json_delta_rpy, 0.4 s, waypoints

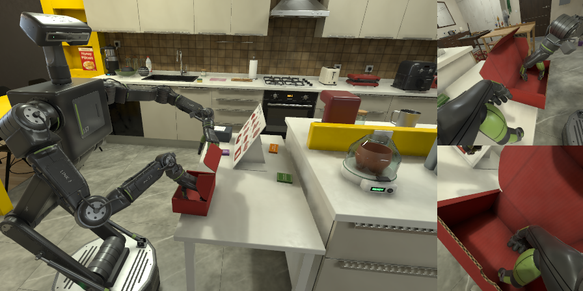R 484 -7 757, 0 0 -100, 98 19 0, 46, tips 16 17 124, 20 79 125, 4 77 125, -12 77 121, -27 80 109. L 497 218 854, -29 -34 -90, -59 80 -11, 62, tips 15 -8 124, 21 -85 125, 4 -85 125, -13 -86 121, -28 -88 109. Base. Camera 630 -802 1394, -5 90 -43, 100 7 2

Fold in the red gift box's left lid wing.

{"right": {"position": {"x": -3.1, "y": -2.2, "z": -16.5}, "rotation": {"roll": -0.6, "pitch": 0.5, "yaw": -0.5}, "grip": 0.39, "thumb": {"thumb_x": 5.7, "thumb_y": 7.4, "thumb_z": -0.2}, "index": {"index_x": 0.6, "index_y": -1.0, "index_z": 0.0}, "middle": {"middle_x": -0.3, "middle_y": 0.3, "middle_z": 0.3}, "little": {"little_x": -0.1, "little_y": 0.1, "little_z": 0.0}}, "left": {"position": {"x": 25.8, "y": -0.7, "z": -2.0}, "rotation": {"roll": -7.9, "pitch": 11.3, "yaw": 10.5}, "thumb": {"thumb_x": 0.0, "thumb_y": 0.1, "thumb_z": 0.0}, "index": {"index_x": -0.4, "index_y": -0.1, "index_z": -0.1}, "middle": {"middle_x": 0.0, "middle_y": -0.2, "middle_z": 0.0}, "ring": {"ring_x": 0.0, "ring_y": -0.2, "ring_z": 0.0}, "little": {"little_x": 0.2, "little_y": 0.5, "little_z": 0.0}}}
